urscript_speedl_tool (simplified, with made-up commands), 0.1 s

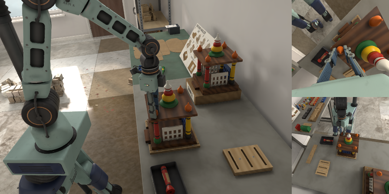R -20 556 726, 0 100 0, 37 0 93, 27. Base. Camera 765, -6 55 83, 99 10 0

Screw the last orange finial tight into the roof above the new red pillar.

speedl(in_tool([-0.010, 0.002, 0.001, -0.02, 0.01, 2.26]), a=5)
rq_move(216)
set_base([0.000, 0.000, 0.00])
